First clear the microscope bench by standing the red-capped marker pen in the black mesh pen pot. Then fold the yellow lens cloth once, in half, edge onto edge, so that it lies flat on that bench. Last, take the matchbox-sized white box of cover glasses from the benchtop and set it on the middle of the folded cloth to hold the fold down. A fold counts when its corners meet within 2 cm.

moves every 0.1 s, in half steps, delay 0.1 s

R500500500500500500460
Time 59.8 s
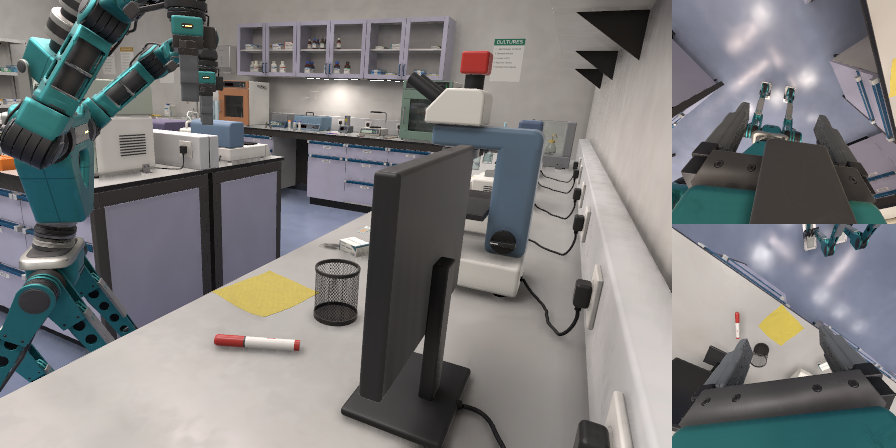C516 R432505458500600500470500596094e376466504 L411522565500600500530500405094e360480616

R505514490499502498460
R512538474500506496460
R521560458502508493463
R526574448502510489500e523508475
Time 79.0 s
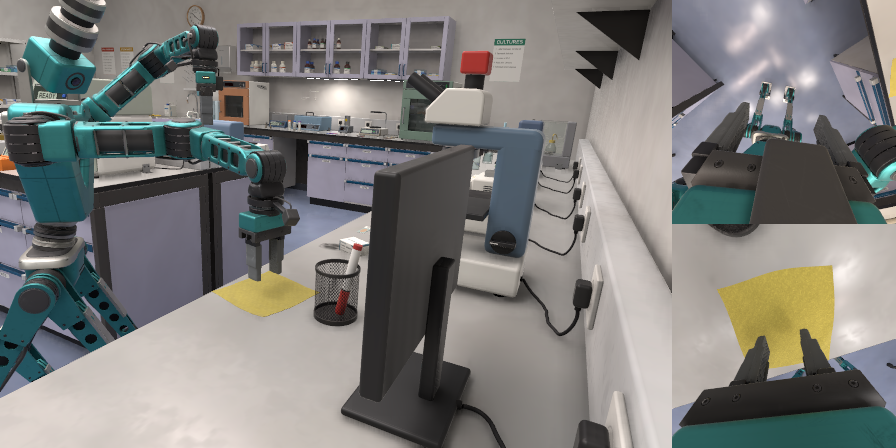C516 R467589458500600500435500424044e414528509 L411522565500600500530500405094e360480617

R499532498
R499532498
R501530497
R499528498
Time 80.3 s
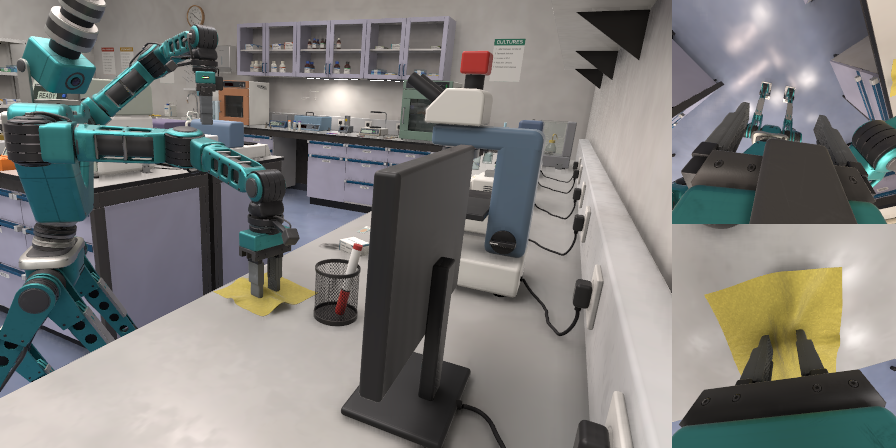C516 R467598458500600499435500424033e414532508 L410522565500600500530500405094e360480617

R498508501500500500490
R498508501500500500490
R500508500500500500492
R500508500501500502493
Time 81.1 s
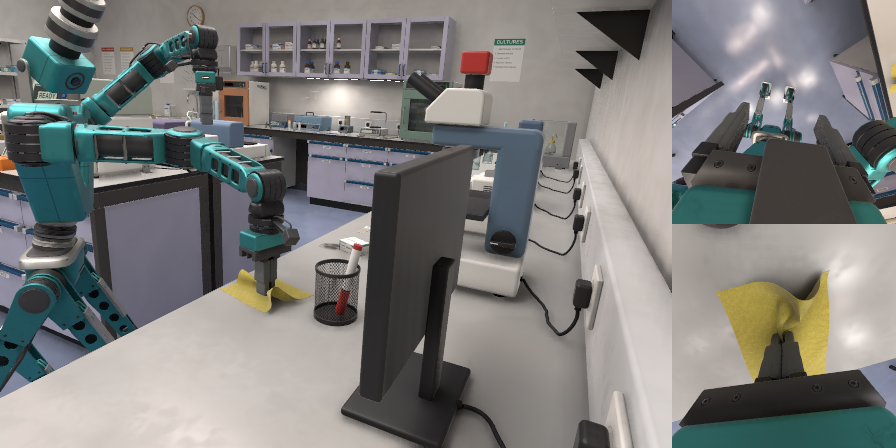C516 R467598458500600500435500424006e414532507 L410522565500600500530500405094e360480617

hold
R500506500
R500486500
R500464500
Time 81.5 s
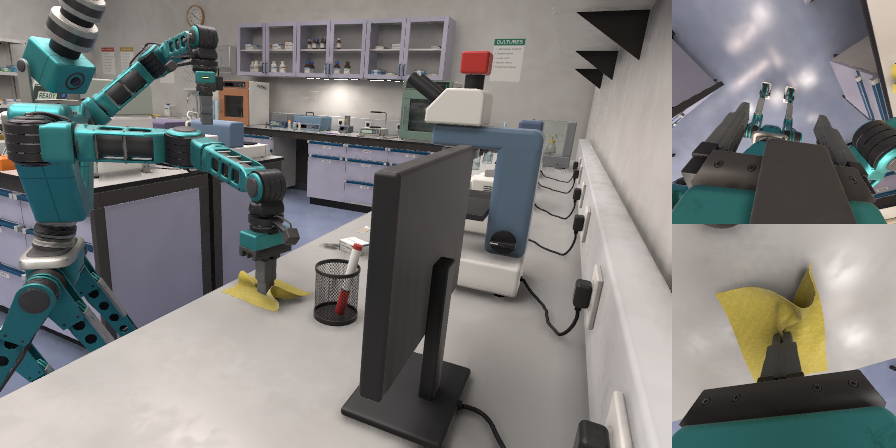C516 R467597458500600500435500424002e414532508 L411522565500600500530500405094e360480617

R500446500
R498440501
R500438500
R500440500
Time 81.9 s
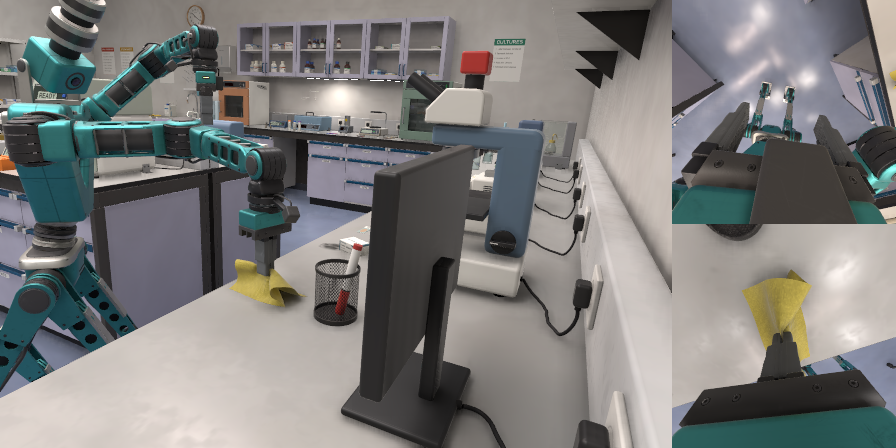C516 R467586458500600500435500424002e414527508 L411522565500600500530500405094e360480617

R500448500
R500460500
R500478500
hold
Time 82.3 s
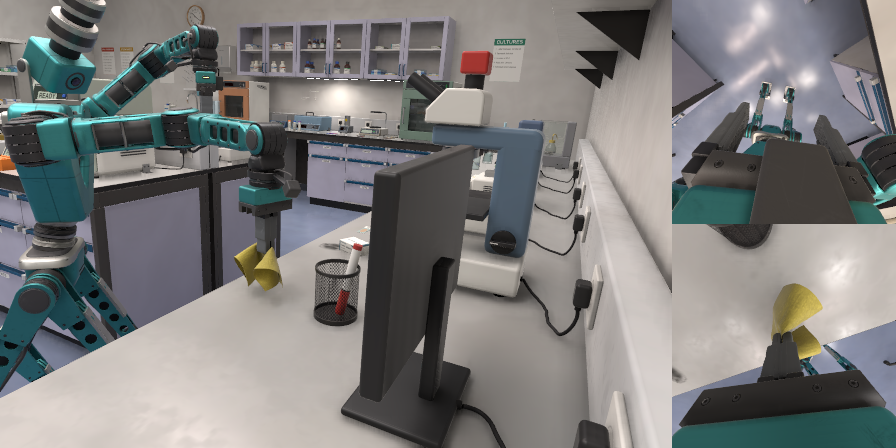C516 R467575458500600500435500424002e413521508 L411522565500600500530500405094e360480617

hold
hold
hold
hold
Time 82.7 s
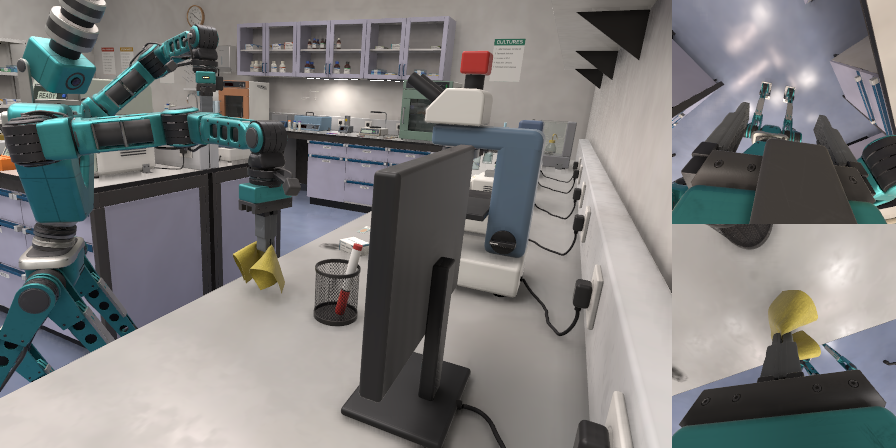C516 R467575458500600500435500424002e413521508 L411522565500600500530500405094e360480617

hold
hold
hold
hold
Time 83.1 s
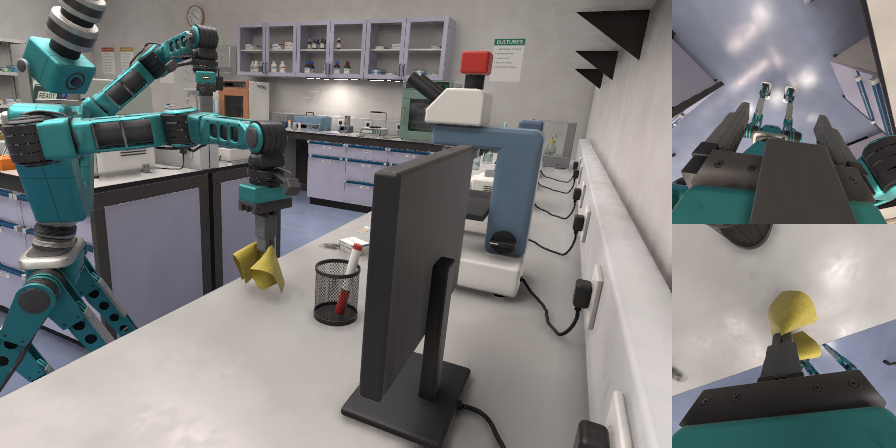C516 R467575458500600500435500424002e413521508 L411522565500600500530500405094e360480617

hold
hold
hold
hold
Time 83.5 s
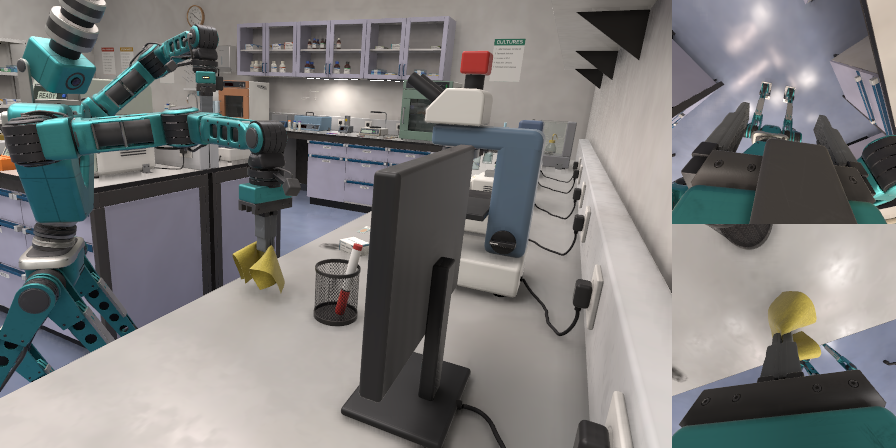C516 R467575458500600500435500424002e413521508 L411522565500600500530500405094e360480617

hold
hold
hold
hold
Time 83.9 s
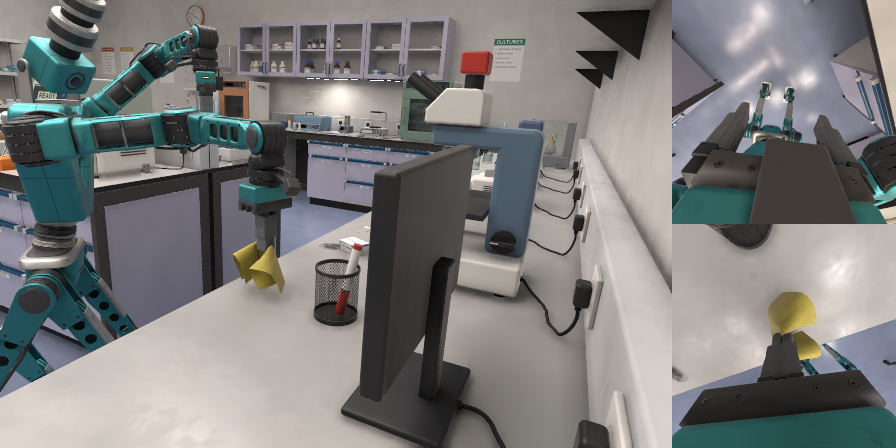C516 R467575458500600500435500424002e413521508 L411522565500600500530500405094e360480617

hold
hold
hold
hold
R514502491500486500500
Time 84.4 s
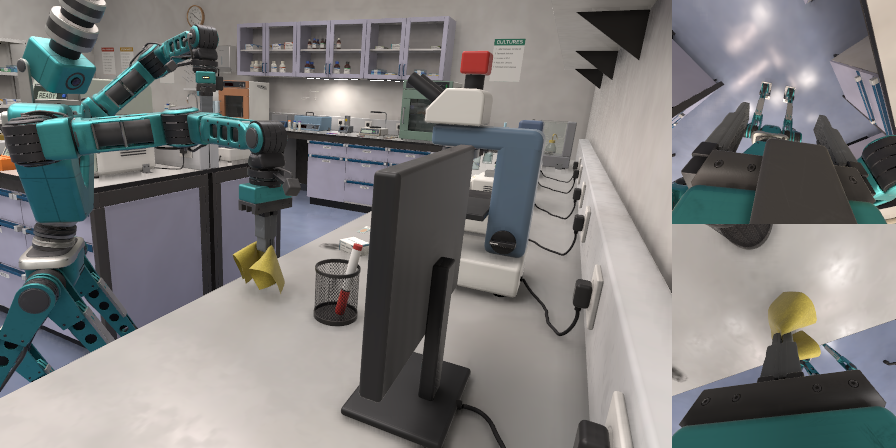C516 R467575458500600500435500424002e413521508 L411522565500600500530500405094e360480617

R525504482502472499500
R523514475509470495500
R515522471514476491500
R502528470519486487500
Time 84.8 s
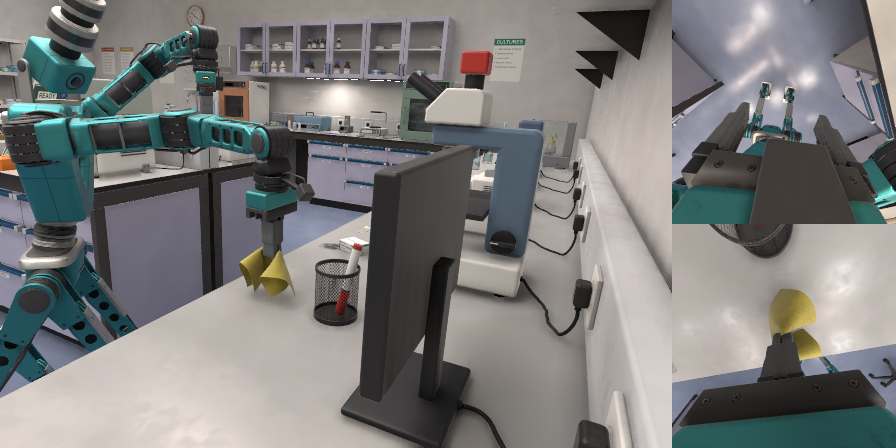C516 R471577453502600504450504413002e415521501 L411522565500600500530500405094e360480617

R490532472522496485500
R485530471527500486500
R483528472527500486500
R481528471529500485500
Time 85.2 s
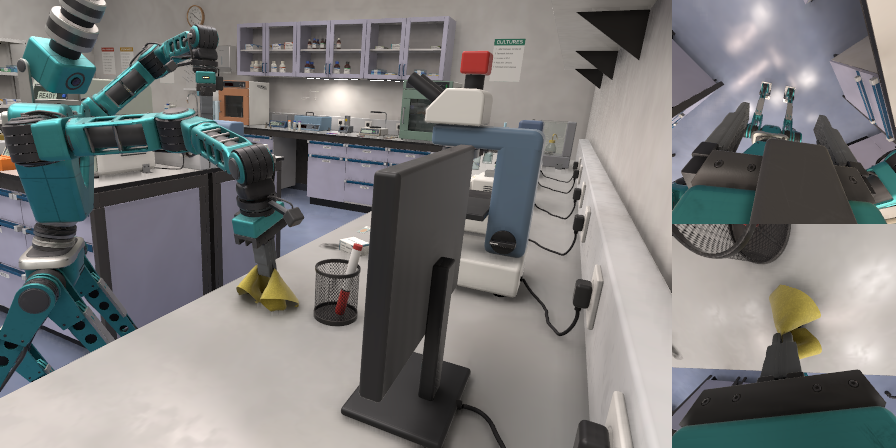C516 R469584447512597522455525414002e416522492 L411522565500600500530500405094e360480617

R481526473529500485500
R481526473527500486500
R481524473525500487500
R481522471523500487500
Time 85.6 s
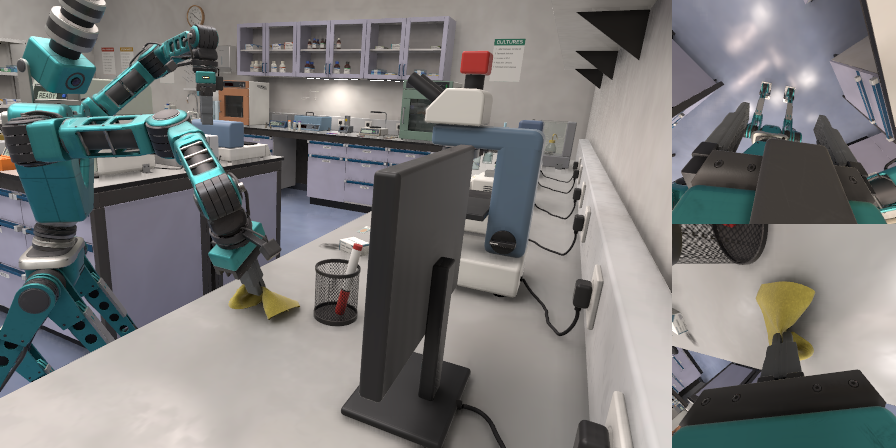C516 R465589442521589540459545421002e416523480 L411522565500600500530500405094e360480617

R481520471522500490500
R481516473516500492500
R484512474511500494500
R484510474507500495500
